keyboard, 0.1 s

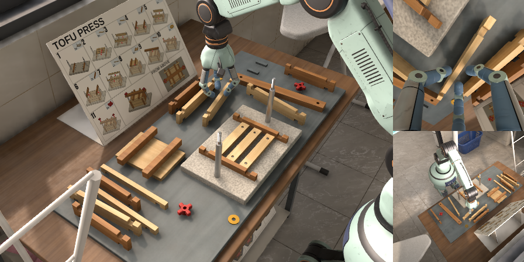R 71 780 1024, 8 100 -4, -90 8 44, 30, tips 0 -23 146, 20 11 146, -20 12 146. Base. Camera 848, 1 68 74, 100 -1 0

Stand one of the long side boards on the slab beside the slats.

> f3 s1
